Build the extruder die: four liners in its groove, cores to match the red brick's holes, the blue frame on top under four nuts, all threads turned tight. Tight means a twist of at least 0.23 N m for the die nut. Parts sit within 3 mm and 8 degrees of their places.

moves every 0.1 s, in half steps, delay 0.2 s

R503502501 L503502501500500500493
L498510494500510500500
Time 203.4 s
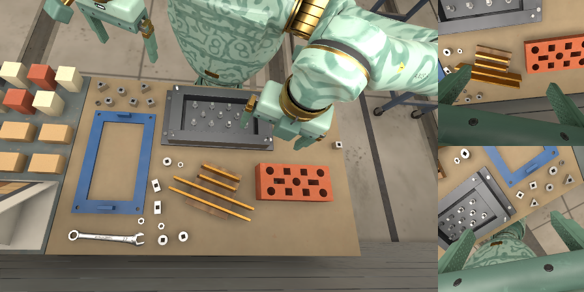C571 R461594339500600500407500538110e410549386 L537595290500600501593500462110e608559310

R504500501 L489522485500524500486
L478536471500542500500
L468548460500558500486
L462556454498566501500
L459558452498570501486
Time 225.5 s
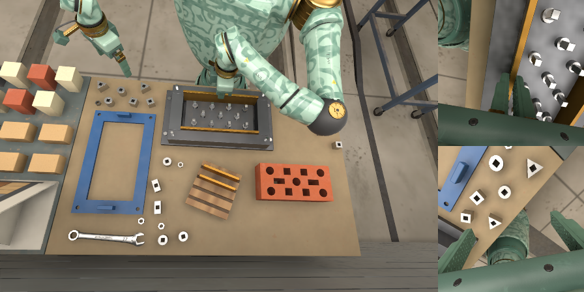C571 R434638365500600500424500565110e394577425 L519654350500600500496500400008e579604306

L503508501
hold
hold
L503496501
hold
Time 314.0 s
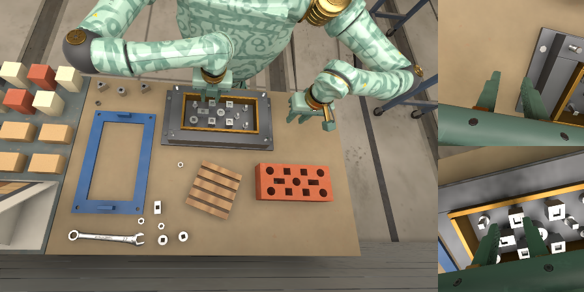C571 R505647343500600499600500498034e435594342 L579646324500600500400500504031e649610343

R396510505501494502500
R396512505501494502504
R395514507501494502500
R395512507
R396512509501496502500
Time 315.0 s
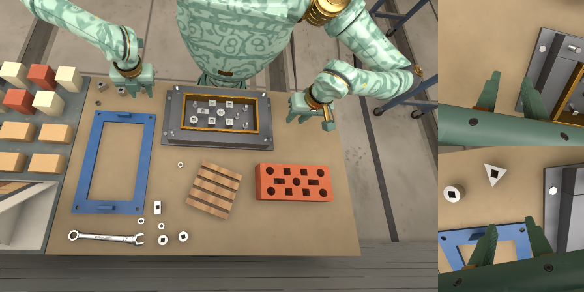C571 R448653348501600500600499509041e394593395 L579646324500600500400500504031e649610343

R426522545
R444518540501498502500
R468510525
R490504509
hold
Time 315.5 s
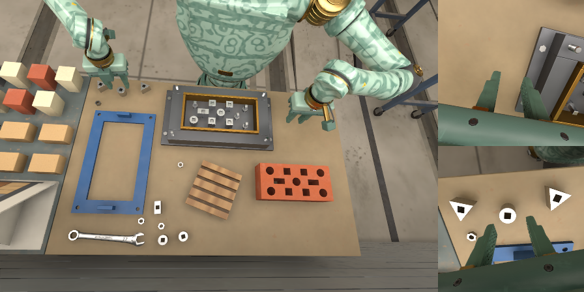C571 R430657358500600500599500512044e393594419 L579646324500600500400500504031e649610343

hold
hold
R503506503500506500500
R505514503500510500500
R505526503500508500500
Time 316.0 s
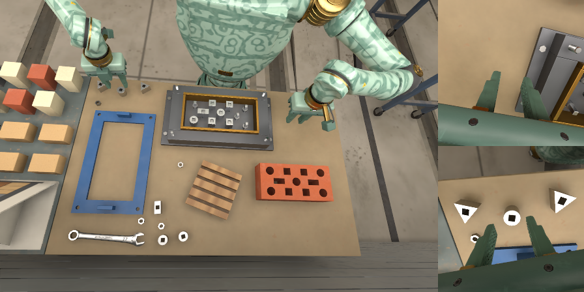C571 R430658358500600500599500511044e393594420 L579646324500600500400500504031e649610343

R503534503
R503538503
R503534501
R503520501
hold
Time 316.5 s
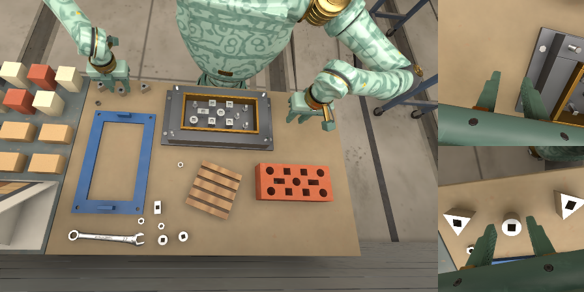C571 R430666359500600500600500507044e393595418 L579646324500600500400500504031e649610343

hold
R505500503500500500478
hold
hold
hold
hold
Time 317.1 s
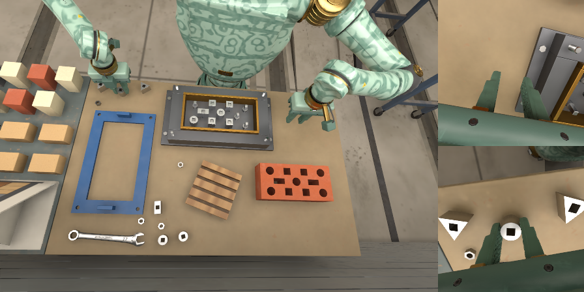C571 R430667359500600500600500507027e393595418 L579646324500600500400500504031e649610343

R503500501500500500492
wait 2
R503470501499500503500
R506438500499498503500
R518416496500496500500
R531410486502494499500
R557432469502492499500
R584464454500492500500e502488396
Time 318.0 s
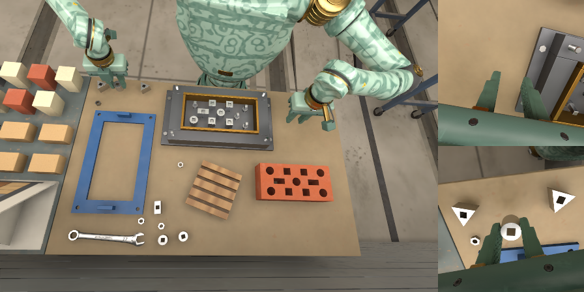C571 R432653358499600499600501509027e393593417 L579646324500600500400500504031e649610343

R600486452500492500500e513488380
R607496461500494500500e524492381
R611502474499494498500
R614502482499494498500
R616500487499494498500
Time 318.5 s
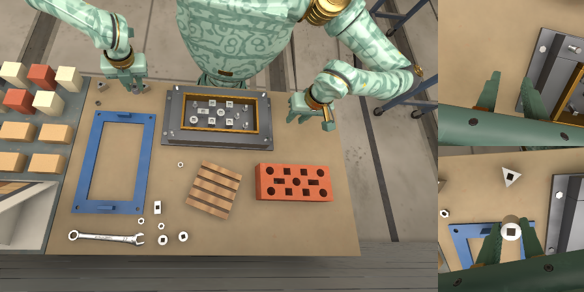C571 R455646347498600500599502516027e398590383 L579646324500600500400500504031e649610343

R617502491500494500500
R616502494500494500500
R612502495501494497500
R596502496501496497500
R573502497499496498500
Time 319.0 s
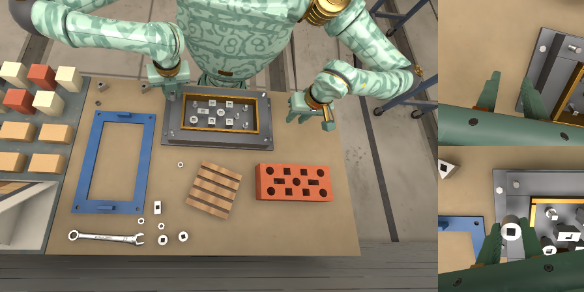C571 R484646344498600500598502521027e419592353 L579646324500600500400500504031e649610343

R542502499
hold
hold
hold
hold
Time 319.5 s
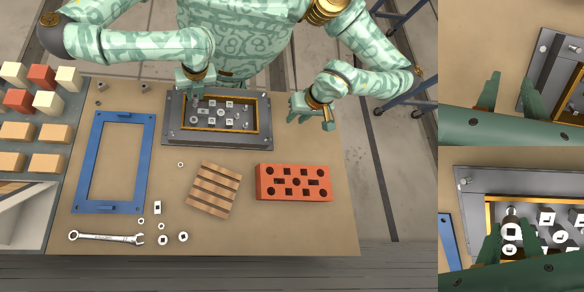C571 R497646343499600500597501523027e427592346 L579646324500600500400500504031e649610343

R504510505
R502520506
R502520506
R503514503
R503510501
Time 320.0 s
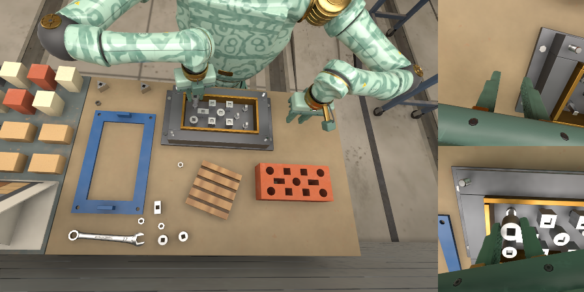C571 R497649343500600500597501524027e427594347 L579646324500600500400500504031e649610343

R503510501
R503514501
R503518501
R503520501
R503522501
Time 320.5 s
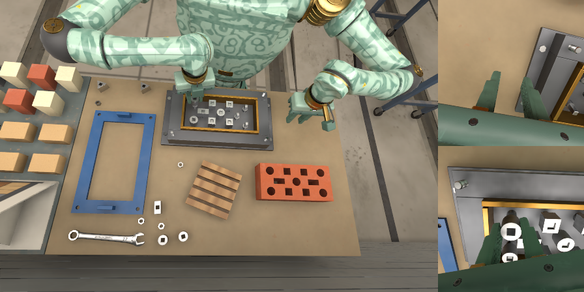C571 R497652344500600500597500524027e427597347 L579646324500600500400500504031e649610343

R503518501
R503514501
R503510501
hold
hold
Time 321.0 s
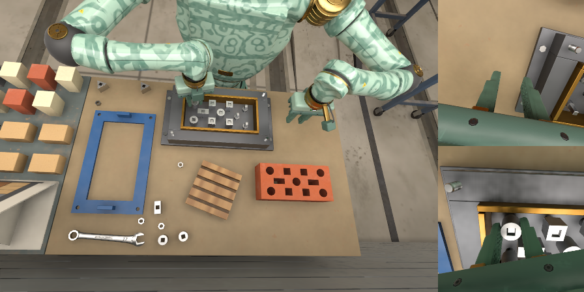C571 R497656343500600500597500524027e427599347 L579646324500600500400500504031e649610343

R503500501
hold
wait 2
R503502501500500500510
R503502501500500500508
R503500501
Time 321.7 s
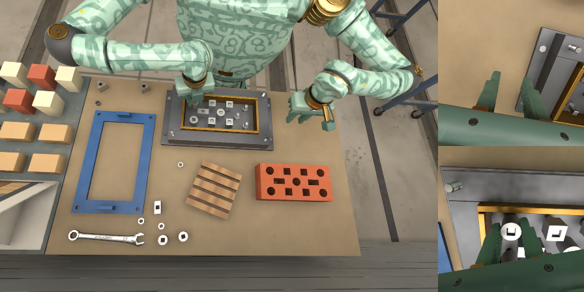C571 R497656343500600500597500524030e427599347 L579646324500600500400500504031e649610343

R503486503
R503468503
R503460503
R504460501
R504474501
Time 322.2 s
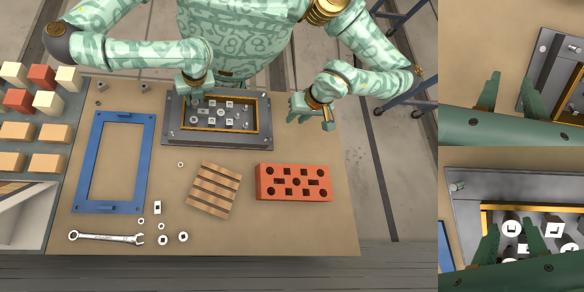C571 R496651344500600500597500523035e427595347 L579646324500600500400500504031e649610343

hold
R503500503
hold
hold
R503502501 B501499506
B502496517
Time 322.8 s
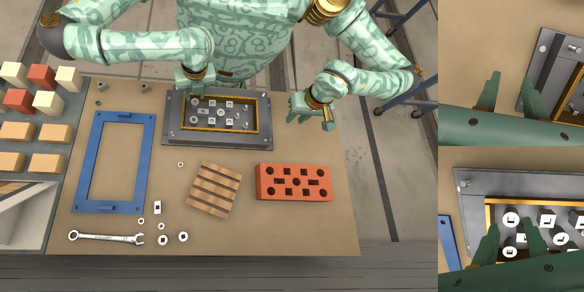C571 R497647344500600500597500523035e427593347 L579646324500600500400500504031e649610343

B503492531
B504489545
B506486556
B507484564
B507483570
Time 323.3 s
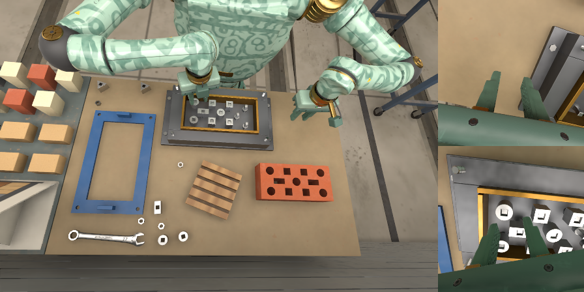C571 R501647339500600500594500534035e433593332 L585646329500600500400500493031e653610358

B508483573
B508483573
B508483569
B507485562
B505487552
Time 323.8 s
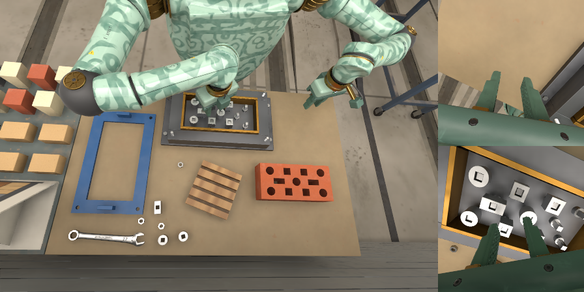C571 R515647330500600500582500558035e451593305 L598646342500600500406500467031e657610389

B504490541
B503494527
B501497513
hold
hold
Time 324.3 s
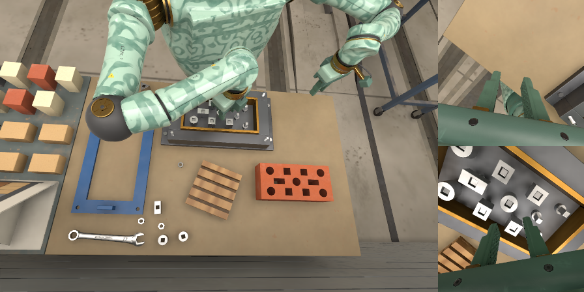C571 R523646328500600499572501570035e462593294 L604645353500600499412500452031e655611403

hold
hold
hold
hold
hold
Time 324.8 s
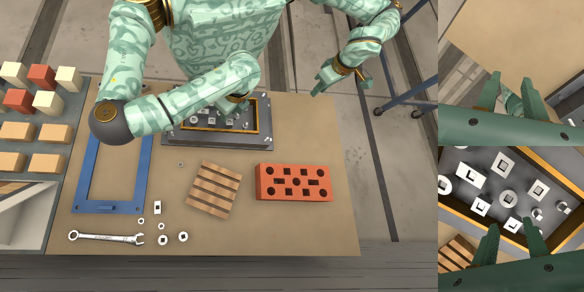C571 R524647327500600499572500570035e462593294 L604646352500600500412500452031e655611403

R486504477500506500500
R467506452500512500500
R453506433500518500500
R443506424500522500500 L504504499
R440508419501524502500
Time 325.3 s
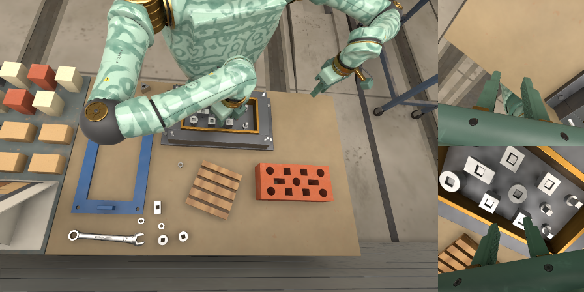C571 R518647321500600500576500565035e451593295 L604646352500600500412500452031e655611403

R439508417501524502500
R440508414500524500500
R440508414498524501500
R439508417499524503500
R439508417498522501500
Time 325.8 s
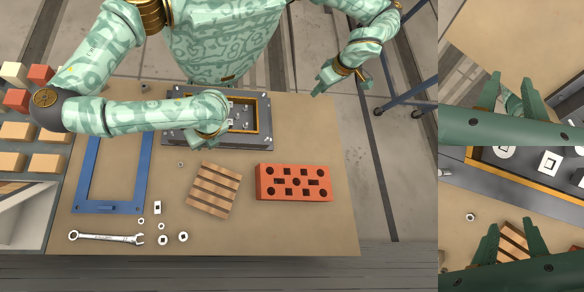C571 R502649299500600500588499547035e431593303 L604646352500600500412500452031e655611403

R439508417500522500500
R438508415500524500500
R440508414498524501500
R441508416499524503500
R442508418499524503500
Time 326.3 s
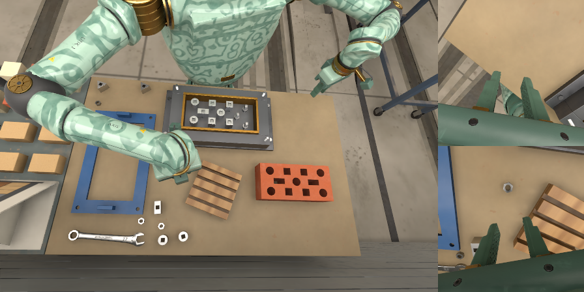C571 R484651276500600501596499526035e422593308 L604646352500600500412500452031e655611403

R445512421498522501500
R460526444498520501500
R481538468498516501500
R495528485498510501500
hold
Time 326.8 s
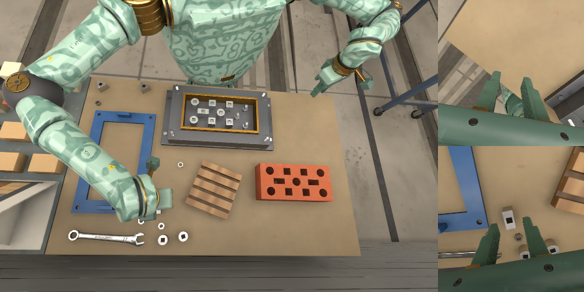C571 R470655258500600500600500506035e422595308 L604646352500600500412500452031e655611403

R504502499
hold
hold
hold
hold
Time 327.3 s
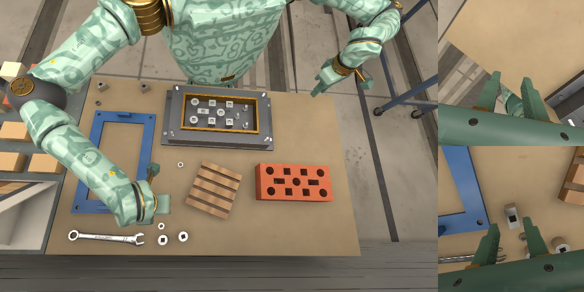C571 R470657257500600500600500503035e422596308 L604646352500600500412500452031e655611403

R505502496
R504502494
R504502494
hold
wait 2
R503510501502494499500
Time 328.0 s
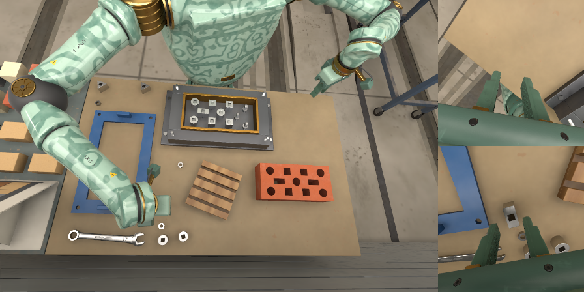C571 R470657256500600500600500504035e422596308 L604646352500600500412500452031e655611403

R503520503502490499500
R503530503501492502500
R504536501
R504538499
R502534499
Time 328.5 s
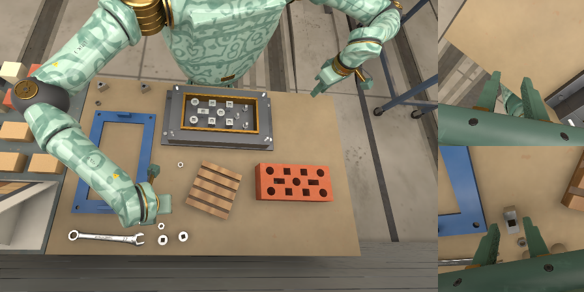C571 R470663257499600500600500509035e423598308 L604646352500600500412500452031e655611403

R502520499
hold
hold
R502502499500500500478
hold
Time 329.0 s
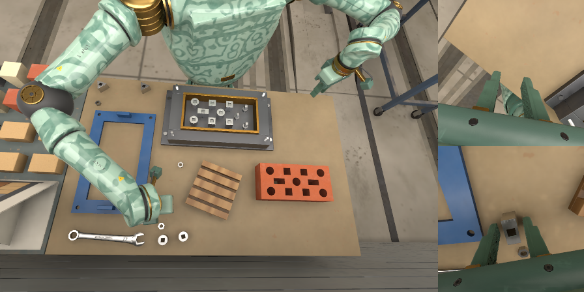C571 R470667257500600500600500509035e423600308 L604646352500600500412500452031e655611403

hold
hold
R504502499
R504502499500500500490
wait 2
R504472501500492500500
R508438506499480498500
R522414522499462498500
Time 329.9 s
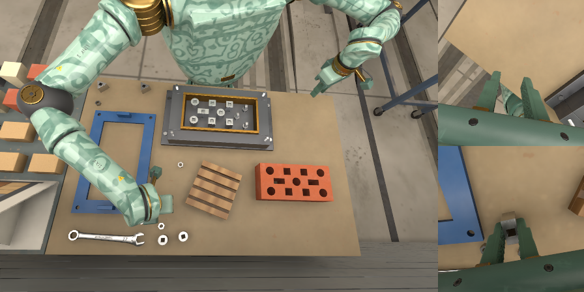C571 R470665257500600500599500511019e423599308 L604646352500600500412500452031e655611403

R542410545500448500500
R563432570501444502500
R579464588503446501500e500480500
R587488598503450501500e505486496
R588500602503452501500
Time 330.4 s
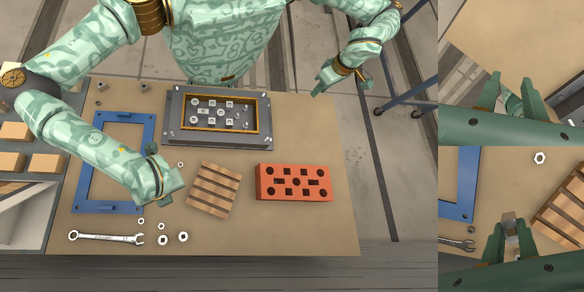C571 R482646272500600499585500552019e422590308 L604646352500600500412500452031e655611403

R588502602502452499500
R590504601502452499500
R590502601502454499500
R590502601502454499500
R590502601502454499500
